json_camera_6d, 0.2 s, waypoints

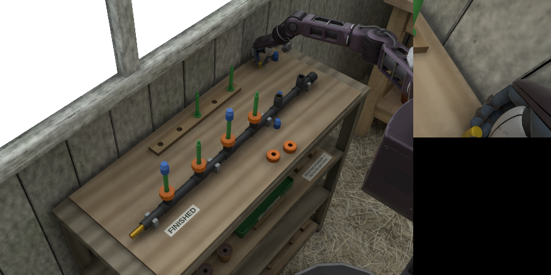R 184 -257 1646, -1 67 74, -93 -28 24, 8, tips 13 28 104, 19 50 105, 5 48 105, -9 34 53, -18 33 48. Base. Camera 1960, 1 -67 -74
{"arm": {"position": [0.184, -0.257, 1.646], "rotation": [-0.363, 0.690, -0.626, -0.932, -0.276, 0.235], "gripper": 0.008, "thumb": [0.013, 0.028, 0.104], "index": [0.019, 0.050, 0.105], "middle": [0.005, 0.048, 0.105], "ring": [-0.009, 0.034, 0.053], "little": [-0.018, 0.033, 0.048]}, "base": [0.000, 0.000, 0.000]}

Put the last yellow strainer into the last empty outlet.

{"arm": {"position": [0.185, -0.264, 1.636], "rotation": [-0.371, 0.686, -0.626, -0.929, -0.276, 0.248], "gripper": 0.000, "thumb": [0.014, 0.038, 0.101], "index": [0.019, 0.045, 0.103], "middle": [0.005, 0.043, 0.103], "ring": [-0.008, 0.034, 0.050], "little": [-0.017, 0.033, 0.045]}, "base": [0.001, 0.001, 0.000]}
